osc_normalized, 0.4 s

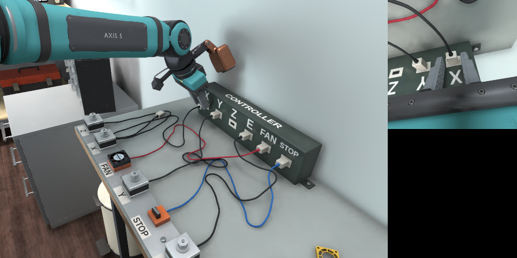R 795 -68 61, 44 -17 -88, 36 93 0, 30. Camera 172 -453 439, 70 46 -55, 57 -82 5

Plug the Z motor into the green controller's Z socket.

[-0.077, 0.052, 0.107, -0.001, -0.018, 0.042, 0.46]
